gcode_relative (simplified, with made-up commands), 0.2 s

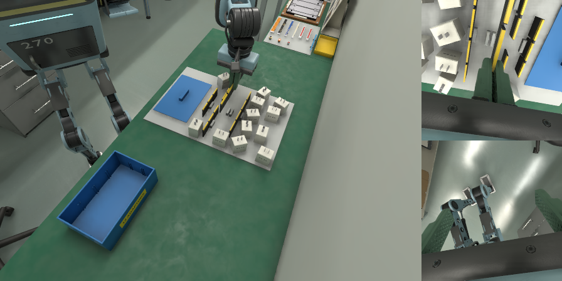R 279 -298 258, 0 1 -100, -26 -97 -1, 110. L 554 459 141, 0 0 -100, -80 -60 0, 3. Base. Camera 1046 73 682, -49 32 -81, 48 88 5

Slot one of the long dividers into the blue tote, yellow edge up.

T2 G91 G1 X0.0 Y0.0 Z0.0 A0.0 B0.0 C0.0 S0.1
M100 (base) 4.8 -1.1 -0.1
